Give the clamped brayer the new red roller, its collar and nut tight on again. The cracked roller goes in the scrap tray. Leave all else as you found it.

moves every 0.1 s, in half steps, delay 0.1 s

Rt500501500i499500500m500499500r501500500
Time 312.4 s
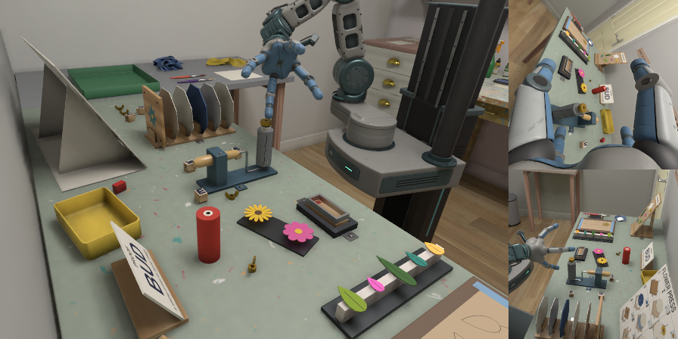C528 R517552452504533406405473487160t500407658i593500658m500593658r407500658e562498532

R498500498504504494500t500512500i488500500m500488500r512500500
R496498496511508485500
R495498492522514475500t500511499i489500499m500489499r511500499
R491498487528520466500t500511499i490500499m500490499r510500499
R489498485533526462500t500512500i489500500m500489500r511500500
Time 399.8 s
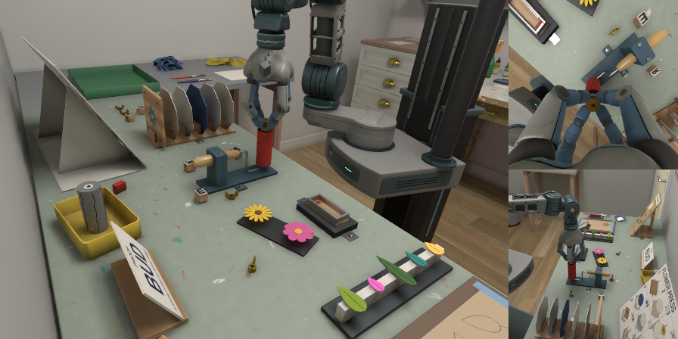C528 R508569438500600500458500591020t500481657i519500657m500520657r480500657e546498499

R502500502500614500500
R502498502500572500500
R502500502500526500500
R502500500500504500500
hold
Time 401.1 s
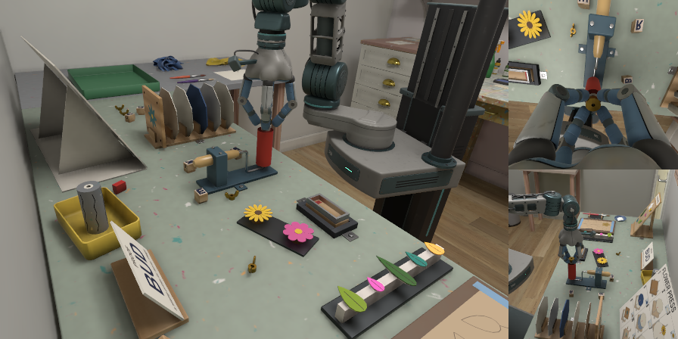C528 R508569438500600500504500600029t500476658i524500657m500524658r476500657e546498499

R500500500500400500500i502500500m500501500
R500500500500384500500
R500500500500380500500
R500500500500378500500
R500500500500378500500
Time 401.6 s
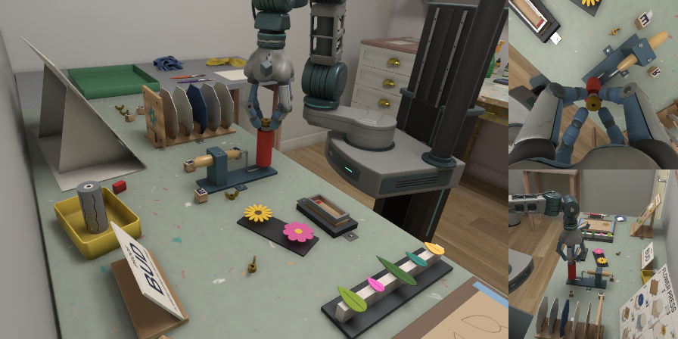C528 R508569438500600500422500562034t500473658i526500658m500526658r474500657e546498499

R500500500500378500500
R500500500500378500500e496506498
R500500500500380500500
R500500502500380500500
R500500500500380500500
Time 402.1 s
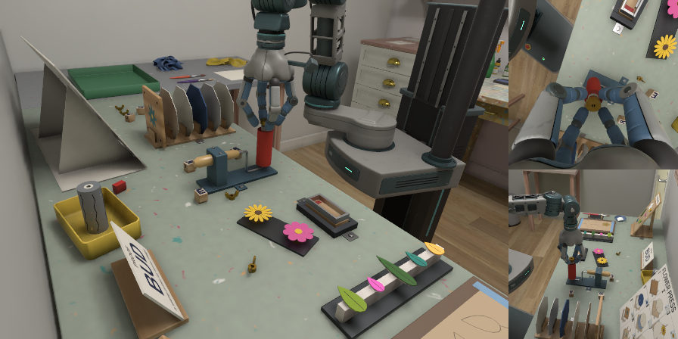C528 R508569438500600500410500456034t500473658i526500658m500526658r474500657e546498499

R500502500502378500500
R500500500500378500500
R500500498500380500500
R500500500500380502500
R500500500500378502500
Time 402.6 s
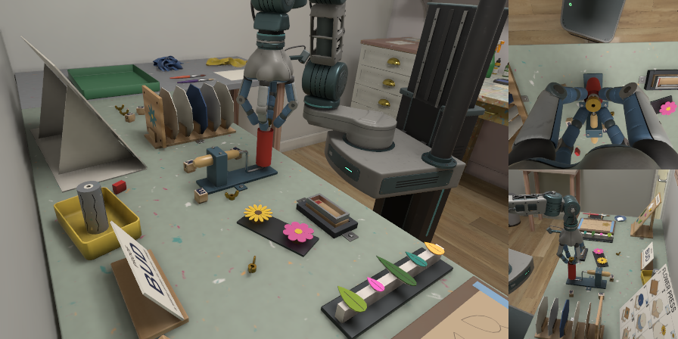C528 R508569438500600500500500400034t500473658i526500658m500526658r474500657e546498499

R500500500500378500500
R500500500500380500500
R500500500500380500500
R502500500500378502500
R500500500500378502500
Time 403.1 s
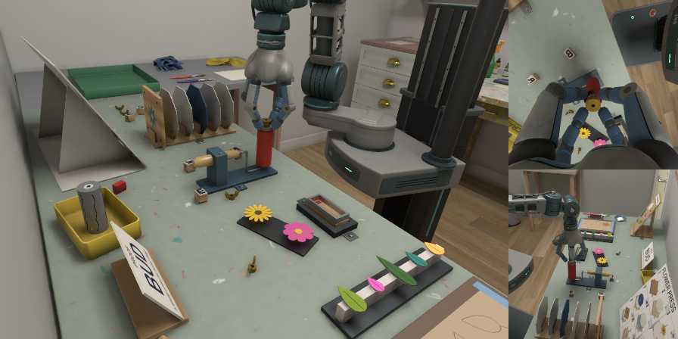C528 R508569438500600500585500447034t500473658i526500658m500526658r474500657e546498499

R500500500500388500500
R500500500502430500500
R500500500500474500500
hold
R500500502500500500500
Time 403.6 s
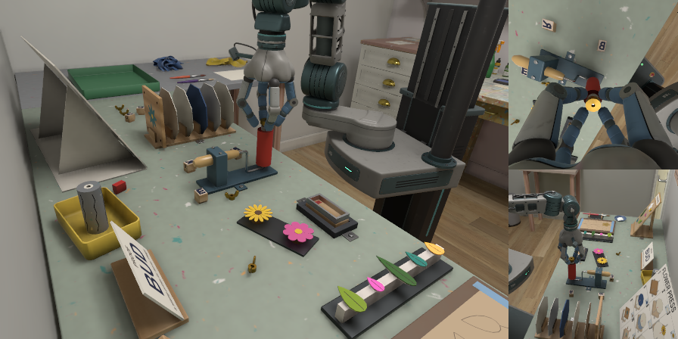C528 R508569438500600500598500521034t500473658i526500658m500526658r474500657e546498499

hold
hold
R500500500500502500500t500505500i495500500m500495500r505500500
R500500500500504500500
R500500500500512500500t500506500i495500500m500495500r505500500
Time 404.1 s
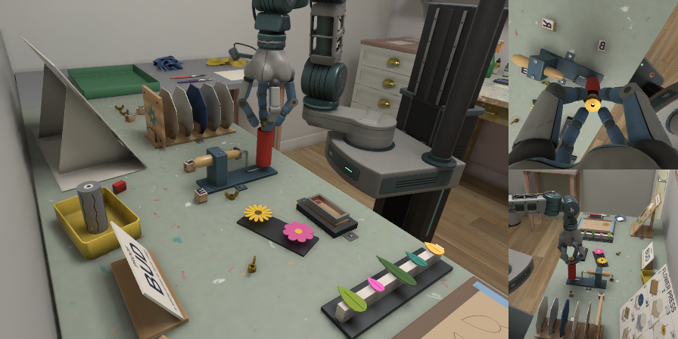C528 R508569438500600500598500521029t500476658i524500658m500524658r476500657e546498499

R500500500500526500500t500506500i495500500m500495500r505500500
R500500500500564500500t500500499i499500500m500495500r501500500
R500500500500600500500t500505497i494500497m500494497r505500497e498506500
R500500500500618500500t500511494i485500492m500486492r515500492
R500500502500622500500t500516492i477500487m500478487r522500488
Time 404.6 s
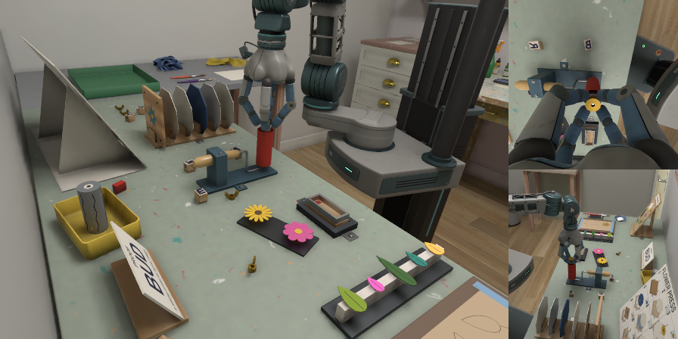C528 R508569438500600500597500476023t500478658i521500658m500520658r479500658e546498499

R500500500500622500500t500517492i477500487m500476486r524500487
R500498500500620500500m500477487
R500498500500620500500
R500498500500622500500
R500498502500622500500
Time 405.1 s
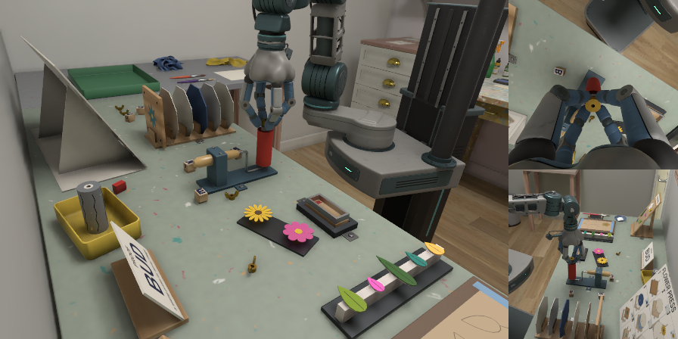C528 R508570438500600500510500400020t500480657i520500657m500519657r480500657e546498499

R500498502500622500500
R500498502500622500500e498506502
R500498502500620500500
R500498502498620500500
R500498500498622500500
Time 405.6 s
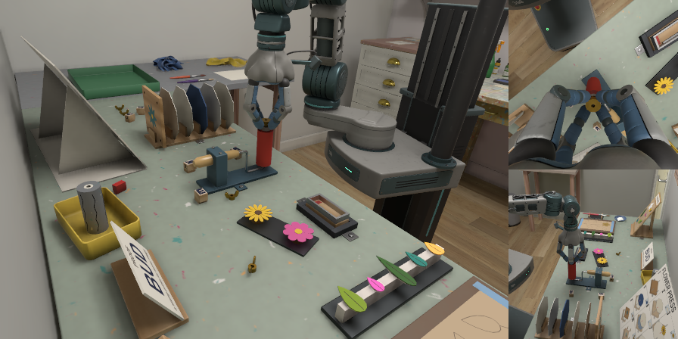C528 R508570438500600501414500448020t500480657i520500657m500519657r480500657e546498499

R502498502500622500500
R502498500500622498500
R500498500500620500500
R502498502500620500500
R502498502500622500500
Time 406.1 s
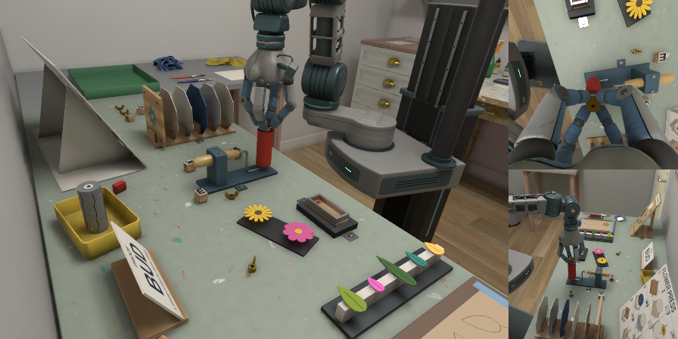C528 R508570438500600500416500555020t500480657i520500657m500519657r480500657e546498499

R502498500500622500500
R502498500500622500500
R500498500500612500500e500504504
R500498500500570500500
R502498500500526502500
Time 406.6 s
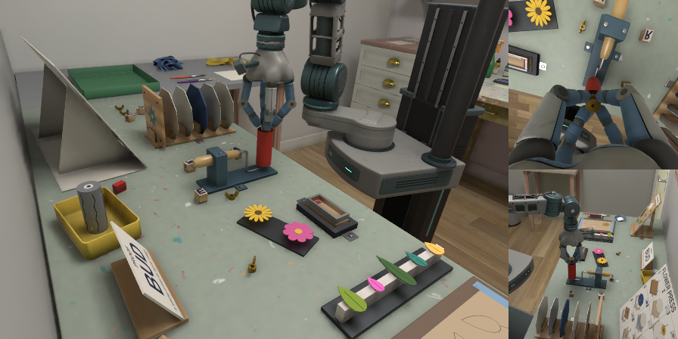C528 R508570438500600500506500600020t500480657i520500657m500519657r480500657e545498499

hold
R500498500500500500500
hold
hold
hold
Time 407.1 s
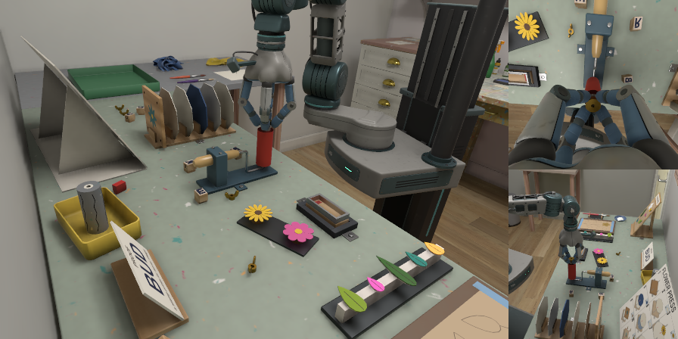C528 R508570438500600500511500599021t500480657i520500657m500520657r480500657e546498499

hold
Rt500515493m500476486
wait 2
Rt500508497i488500495m500488494r512500495
Rt500501500i501500500m500501500r501500500
R502498500500498500500t500498500i502500500m500502500r498500500
R502498500500494500500t500496500i504500500m500504500r496500500
R500498500500488500500t500496499r496500499
R500500500500476500500r498500500
R500500500500442500500i501500500m500502500r498500500
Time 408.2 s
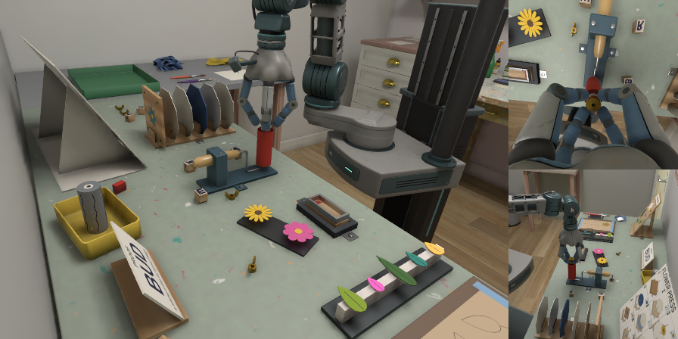C528 R508569438500600500501500600030t500475657i524500657m500524657r476500657e546498499

R500500500500410500500t500499500i502500500m500502500
R500500500500394500500
R500500500500390500500t500499501r499500500
R500500500500388500500
R500500500500388500500
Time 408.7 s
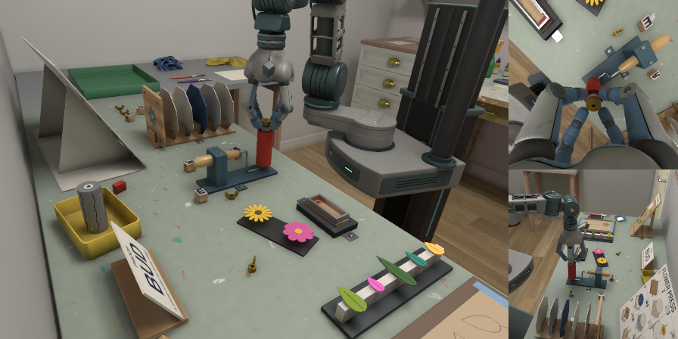C528 R508569438500600500420500560033t500473658i526500657m500526657r474500657e546498499

R500500500500390500500
R500500500500390500500
R500500500500390500500
R500500500502388500500
R500500500502388500500
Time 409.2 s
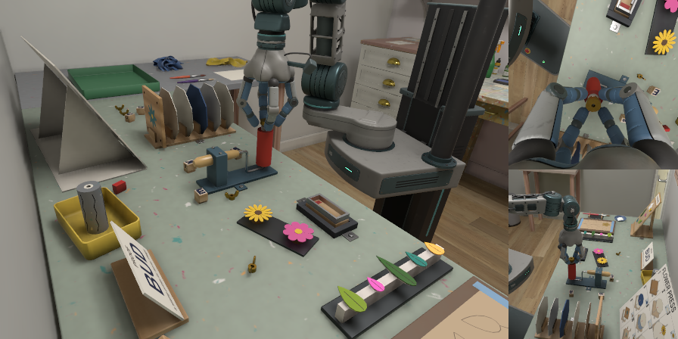C528 R508569438500600500407500463033t500473658i526500657m500526657r474500657e546498499

R500500500500390500500
R500500500500390500500
R500500500500390500500e498506500
R500500500500390500500
R500500502500390500500
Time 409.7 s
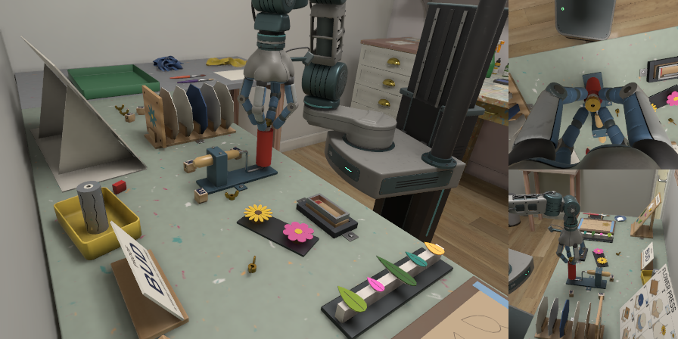C528 R508570438500600500474500404033t500473658i526500657m500526657r474500657e546498499

R500502500500388500500
R500502498500388500500
R500500500500390500500
R500500500500390502500
R500500500500390502500
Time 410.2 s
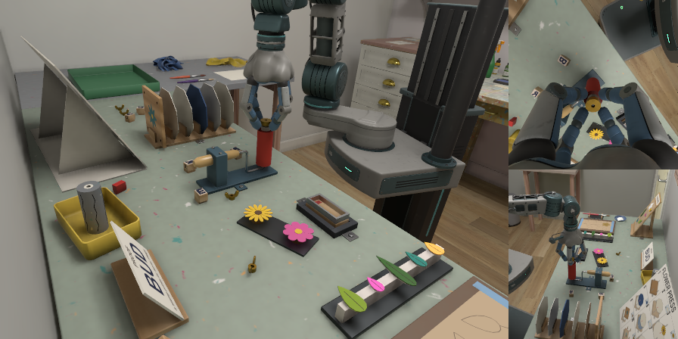C528 R508570438500600500576500435033t500473658i526500657m500526657r474500657e546498499

R502498500500396500500
R500500500500434500500
hold
hold
hold
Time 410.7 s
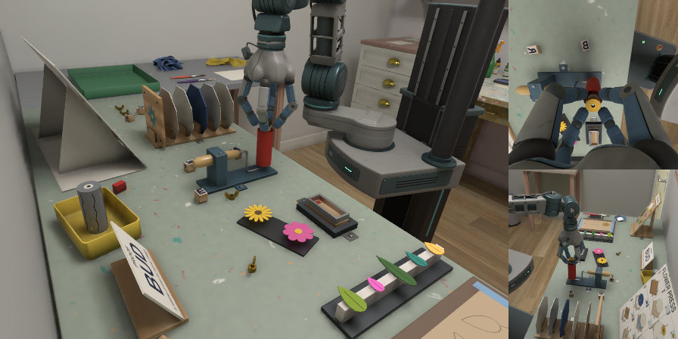C528 R508570438500600500598500479033t500473658i526500657m500526657r474500657e546498499

R500500500500500500500
Rt500506500i495500500m500495500r504500500
hold
R500500500500504500500t500506499i495500500m500495500r504500500
R500500500500512500500t500501499i495500500m500495500r504500500
R502500500500526500500i499500500m500499500r504500500
R502500500500564500500t500507497i492500496m500491496r508500497
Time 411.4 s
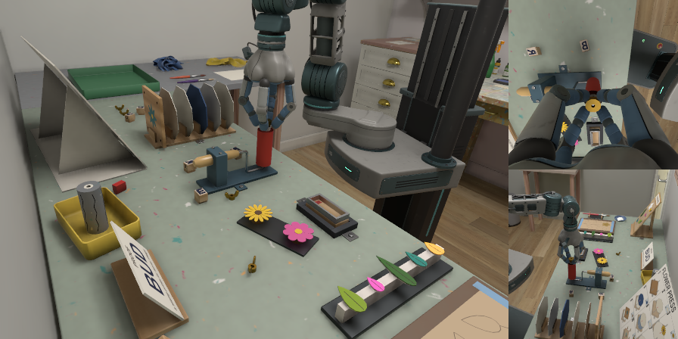C528 R508570438500600500596500473024t500478658i521500658m500521658r478500658e546498499

R500500500500600500500t500518491i476500486m500476486r523500487
R500500500500618500500t500527484i463500474m500463474r537500474
R500498500500622500500t500528482i461500471m500460470r539500470
R500498500500622498500t500527483m500461471r539500471e496508500
R500498500500620498500r538500472
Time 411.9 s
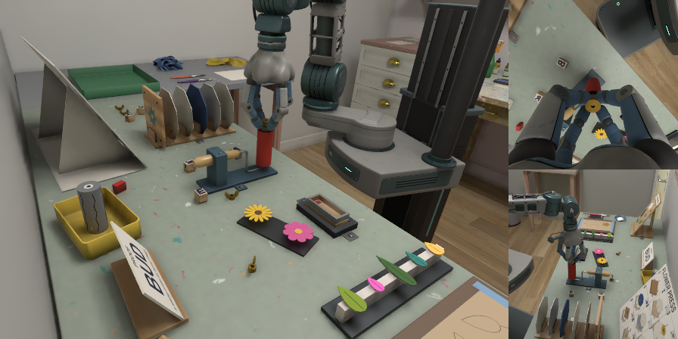C528 R508570438499600500544500410020t500481656i519500656m500519657r480500657e546498499

R500498500500620500500t500527484
R500498500500622500500
R502498502500622500500
R502498502500622500500
R500498500500622500500
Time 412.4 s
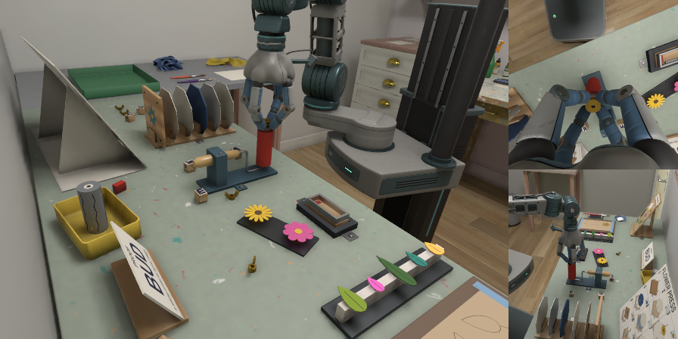C528 R508570438500600500430500429019t500481656i519500656m500519657r480500656e546498499

R500498502500620500500
R502498502500620498500
R502498502500622498500
R502498502500622500500
R502498500500620500500e500506504
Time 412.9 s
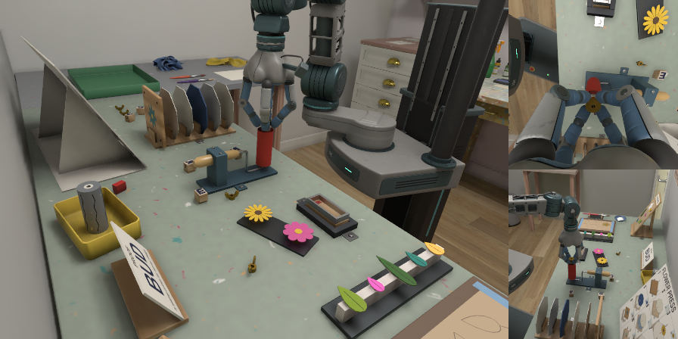C528 R508570438500600500405500532019t500481656i519500656m500519657r481500656e546498499

R502498500500620500500
R502498502500620500500
R502498500500606500500
R502498500500590500500
R502498502500572500500
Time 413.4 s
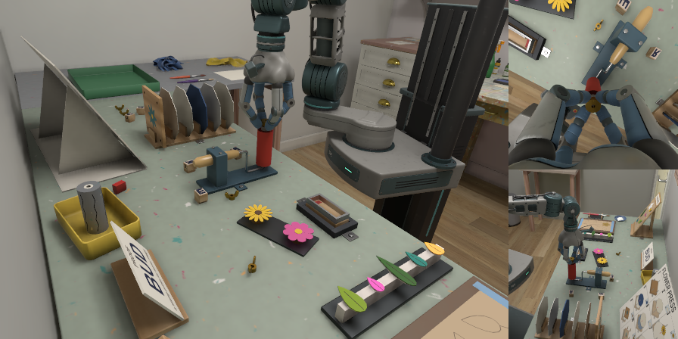C528 R508570438500600500472500596019t500481656i519500656m500519657r481500656e546499499

R502498502500554500500
R502498504500532500500t500524486m500458469
hold
R502498506500506500500
Rt500522486i461500471m500457467
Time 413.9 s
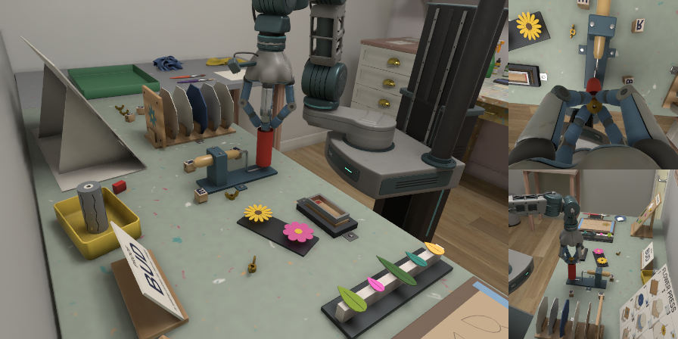C528 R508570437500600500510500600019t500483655i520500657m500522657r481500656e546498499

hold
Rt500517491i469500480m500465478r529500481
Rt500506497i489500495m500487494r511500495
Rt500499500i501500500m500501500r499500500
Rt500498500i503500500m500504500r497500500
Rt500496500i504500500m500506500r495500500
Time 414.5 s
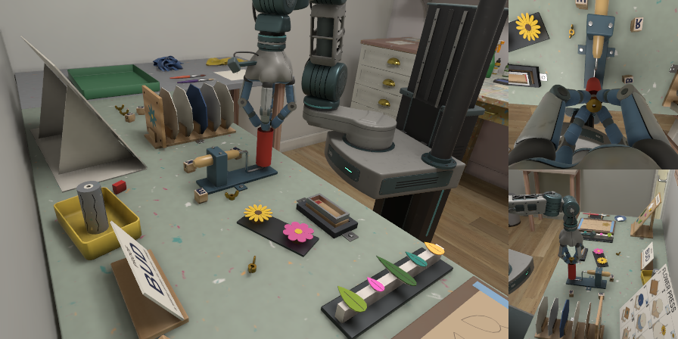C528 R508570437500600500512500599025t500479657i523500657m500523657r479500657e546498499

Rt500483500i517500499m500517500r482500500
R500496502t500473500i522500500m500520500r478500501
R500478500500498500500t500479500i517500500
R502460500498494502500t500492500
R508454505493478512500t500500501r496500500
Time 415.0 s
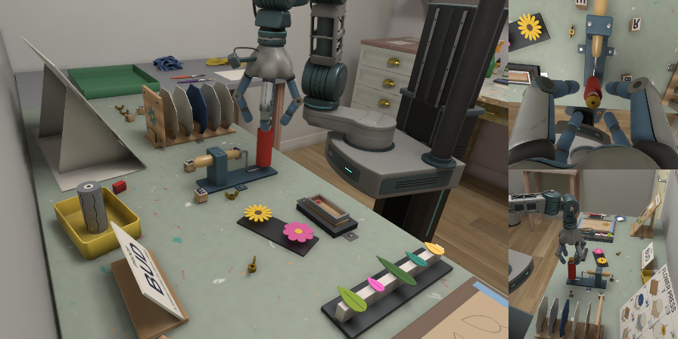C528 R508567438500600500511501599070t500454657i543500657m500543658r458500657e546498499

R514456507490458521500
R517460511490448527500
R517466513492444530500
R517470513494444534500e526496556
R517470511495446536500
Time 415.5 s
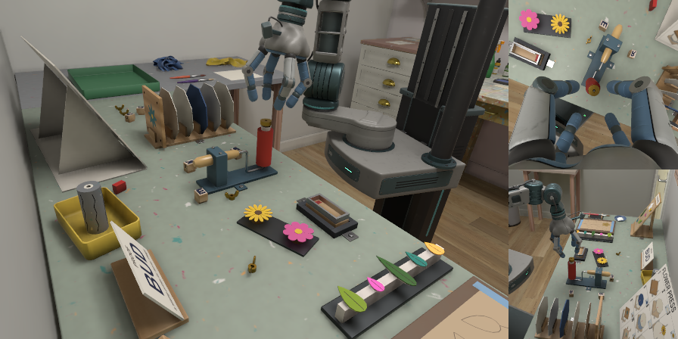C528 R511555440478596485464506593071t500455658i544500657m500545657r455500657e555496514

R519472511500448534500
R515474509502454532500
R511480509502464526500
R508486507503476520500
R502494502501488510500
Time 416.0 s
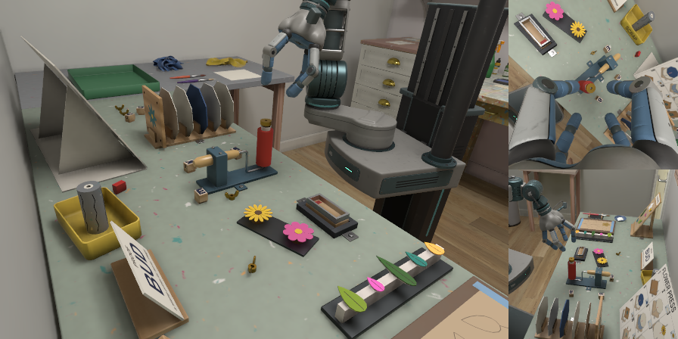C528 R515549443461588474432492573071t500455658i544500657m500545657r455500657e556497525

hold
R500500500
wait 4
R500502500
hold
hold
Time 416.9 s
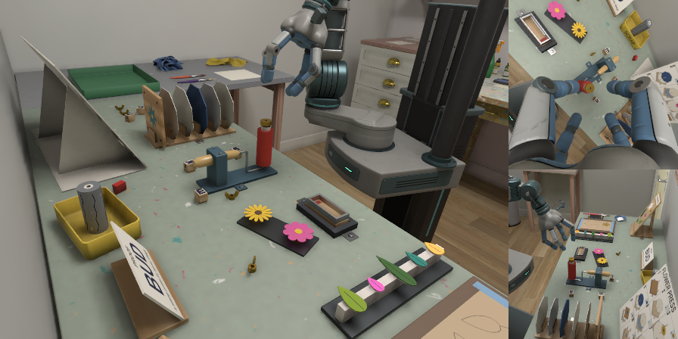C528 R515549442460588473431491572071t500455658i544500657m500545657r455500657e556497525

hold
hold
hold
hold
hold
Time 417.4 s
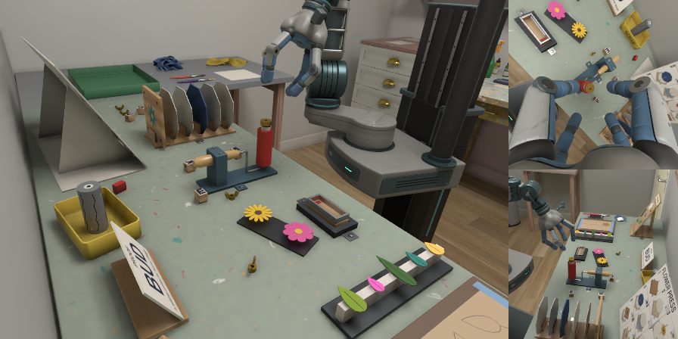C528 R515549442460588473431491572071t500455658i544500657m500545657r455500657e556497525

hold
hold
hold
hold
hold
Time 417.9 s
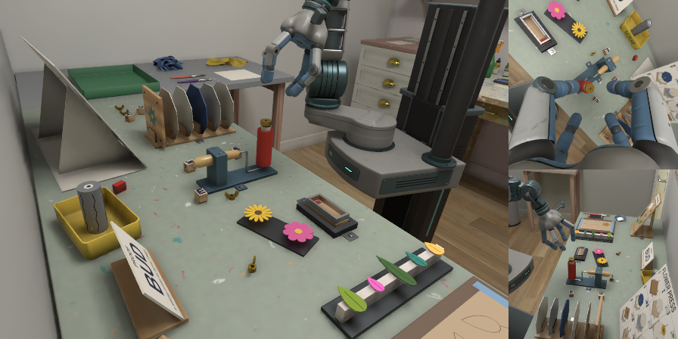C528 R515549442460588473431491572071t500455658i544500657m500545657r455500657e556497525

done
